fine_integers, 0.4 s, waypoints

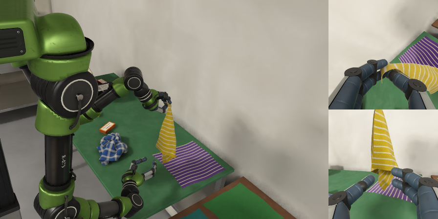R 478 -41 179, 92 38 9, 38 -93 0, 29, tips 0 -24 146, 12 22 146, -12 23 146. L 608 31 411, 88 16 -45, -29 -57 -77, 0, tips 0 4 144, 12 -1 145, -12 -1 147. Base. Camera -121 -848 1071, 54 66 -52, 80 -59 9
47845,-4126,17906,-19099,-3758,-20911,2920,0,-2381,14554,1151,2246,14631,-1152,2253,14625,60786,3066,41098,-20548,9420,-11396,0,0,361,14388,1151,-103,14542,-1152,-93,14678,0,0,0

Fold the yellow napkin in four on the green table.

47856,-4111,17898,-19099,-3758,-20910,3004,0,-2446,14560,1152,2307,14642,-1152,2286,14634,60703,3078,40691,-17886,12752,-10334,5,0,-2195,12719,1151,1779,13419,-1151,2211,13233,4,9,0
